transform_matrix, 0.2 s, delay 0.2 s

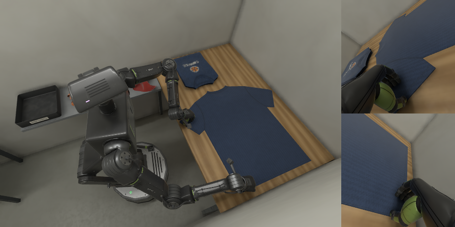R 629 -340 16, 0 0 -100, 100 -1 0, 35, tips 15 22 124, 21 72 125, 4 72 125, -12 73 122, -28 75 109. L 426 90 16, 0 1 -100, -87 -49 -1, 35, tips 15 -22 124, 21 -72 125, 4 -72 125, -12 -73 122, -27 -75 109. Base. Camera 219 -464 1042, 9 53 -84, 99 -17 -1
right matrix: 0.015 1.000 -0.003 0.629 1.000 -0.015 0.003 -0.340 0.003 -0.003 -1.000 0.016; gripper: 0.035; thumb: 0.015 0.022 0.124; index: 0.021 0.072 0.125; middle: 0.004 0.072 0.125; ring: -0.012 0.073 0.122; little: -0.028 0.075 0.109
left matrix: 0.493 -0.870 0.005 0.426 -0.870 -0.493 0.005 0.090 -0.003 -0.007 -1.000 0.016; gripper: 0.035; thumb: 0.015 -0.022 0.124; index: 0.021 -0.072 0.125; middle: 0.004 -0.072 0.125; ring: -0.012 -0.073 0.122; little: -0.027 -0.075 0.109
base: 0.000 0.000 0.000

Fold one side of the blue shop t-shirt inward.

right matrix: 0.014 1.000 -0.009 0.628 1.000 -0.014 0.004 -0.340 0.004 -0.009 -1.000 0.012; gripper: 0.026; thumb: 0.015 0.027 0.124; index: 0.021 0.068 0.125; middle: 0.004 0.068 0.125; ring: -0.012 0.068 0.122; little: -0.028 0.071 0.109
left matrix: 0.493 -0.870 0.002 0.425 -0.870 -0.493 0.006 0.089 -0.004 -0.004 -1.000 0.012; gripper: 0.027; thumb: 0.015 -0.026 0.124; index: 0.021 -0.068 0.125; middle: 0.004 -0.068 0.125; ring: -0.012 -0.068 0.122; little: -0.027 -0.070 0.109
